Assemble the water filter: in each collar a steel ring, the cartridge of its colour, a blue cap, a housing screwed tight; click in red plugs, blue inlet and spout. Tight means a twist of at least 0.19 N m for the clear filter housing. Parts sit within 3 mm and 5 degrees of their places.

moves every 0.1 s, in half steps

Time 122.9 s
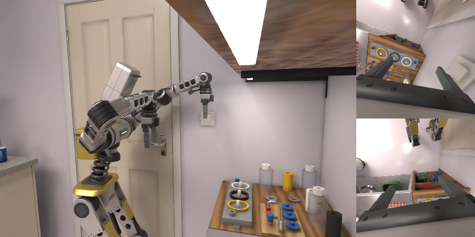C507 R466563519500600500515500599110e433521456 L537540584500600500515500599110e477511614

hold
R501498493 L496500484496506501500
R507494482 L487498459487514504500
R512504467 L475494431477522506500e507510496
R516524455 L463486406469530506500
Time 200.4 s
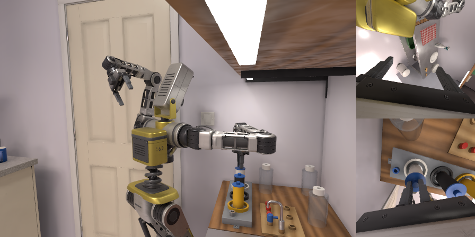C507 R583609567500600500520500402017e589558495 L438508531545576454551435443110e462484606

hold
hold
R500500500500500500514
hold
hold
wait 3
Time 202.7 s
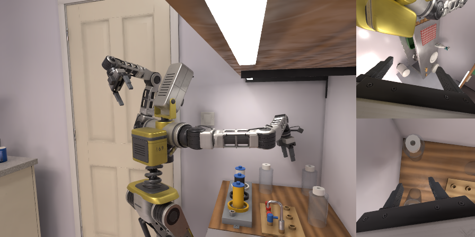C507 R651596561526597502506500400065e592554503 L438508531545576454551435443110e462484606

R605496490501506487500
R600498492500504489500
R593504493500504489500
R572512495
R548520497500502494500
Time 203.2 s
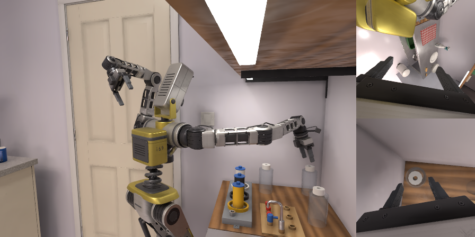C507 R674598559533594501502500400065e595554519 L438508531545576454551435443110e462484606

R523514500
R507506501
hold
hold
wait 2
R501524501
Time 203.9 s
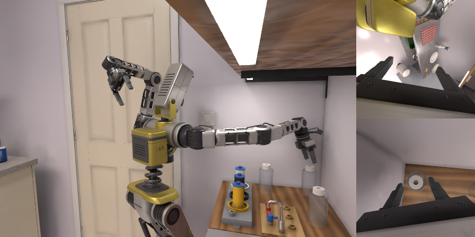C507 R675599559534594501502500400065e595554522 L438508531545576454551435443110e462484606

R503550503
R503558503
R501548501
R500528500
R500510500
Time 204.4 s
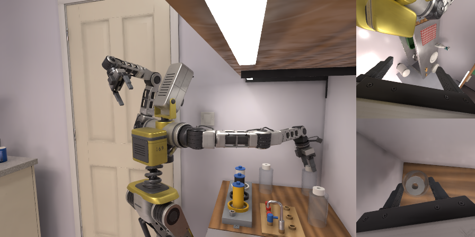C507 R676610560534594501502500400065e595559523 L438508531545576454551435443110e462484606

hold
R500500500500498500471
hold
R500500500500500500500
hold
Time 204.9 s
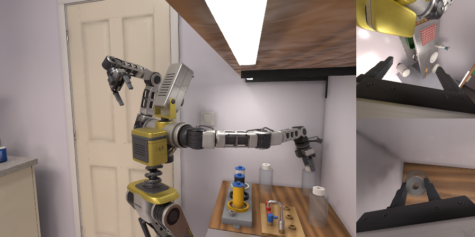C507 R676611560534594501502500400043e595559522 L438508531545576454551435443110e462484606

hold
hold
R499474501500496500500
R496446501500490500500
R492416503501478499500
R482400504500466500500
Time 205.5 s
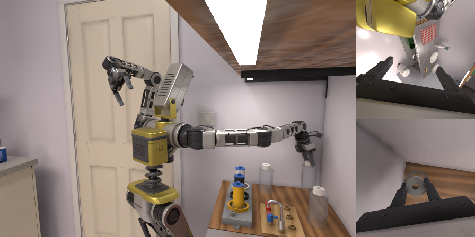C507 R675601560534594504511500401043e595555520 L438508531545576454551435443110e462484606

R468394505500458500500
R451398508500452500500
R435408509500446500500
R421420512500442500500
R407436513500438500500
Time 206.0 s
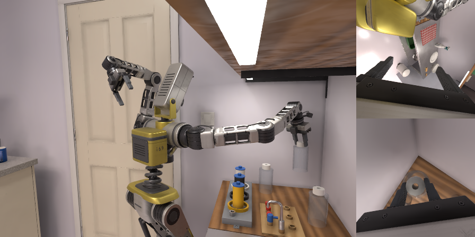C507 R661576562529594518554500416043e593548508 L438508531545576454551435443110e462484606

R398450513500436500500
R390462513501434501500e481498445
R386470514501434501500e481498451
R383480511499434501500
R383486511499434501500
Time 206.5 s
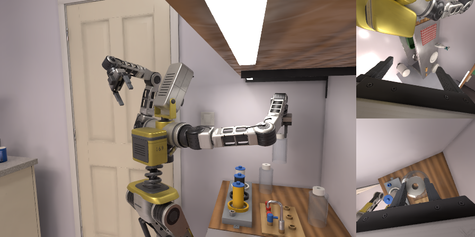C507 R632566564514594531592499461043e588548494 L438508531545576454551435443110e462484606

R381490513500436503500
R381490513501440501500
R381492510500444500500
R381496510499446501500
R387502510500454503500
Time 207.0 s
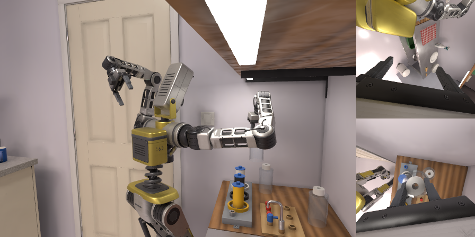C507 R601563566496594534599499514043e586549488 L438508531545576454551435443110e462484606

R395512510500462503500
R421524507501472501500
R451532505500482503500
R477522503500490503500
R493508502
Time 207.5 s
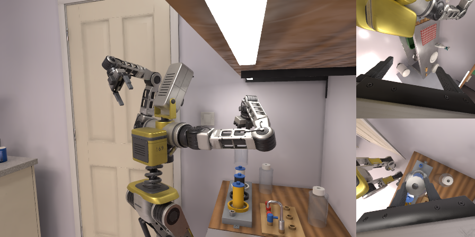C507 R583569567488594532593500536043e585551486 L438508531545576454551435443110e462484606

hold
hold
R499514501
R500530503
R500538500
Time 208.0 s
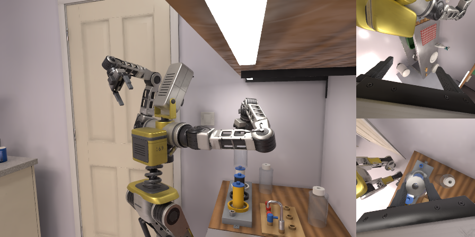C507 R583573567487594532593500537043e584552485 L438508531545576454551435443110e462484606

R500542500
R500554500
R500566500
R500572500
R500572500
